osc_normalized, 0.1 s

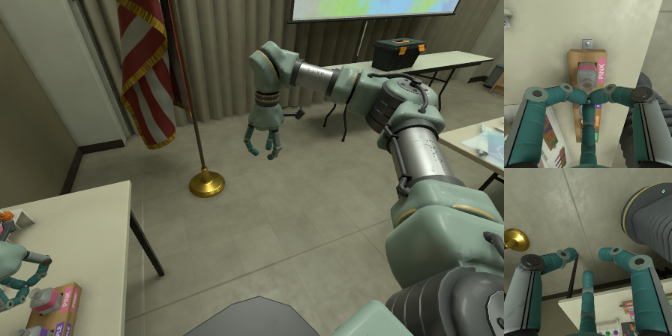R 533 -353 284, 0 0 -100, -54 84 0, 35, tips 0 -26 146, 22 13 146, -22 13 146. L 536 277 136, 0 0 -100, 35 -94 0, 6, tips 0 11 130, 10 -5 131, -11 -5 131. Base. Camera 100 -45 660, 66 -40 -64, -52 -86 0

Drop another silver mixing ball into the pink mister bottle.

[0.000, 0.000, 0.000, 0.000, 0.000, 0.000, 0.50, 0.000, 0.000, 0.000, 0.000, 0.000, 0.000, 0.000, 0.000, 0.000, -0.001, 0.002, -0.029, 0.000, 0.001, -0.007, 1.00, 0.000, 0.000, 0.000, 0.000, 0.000, 0.000, 0.000, 0.000, 0.000, 0.000, 0.000, 0.000]
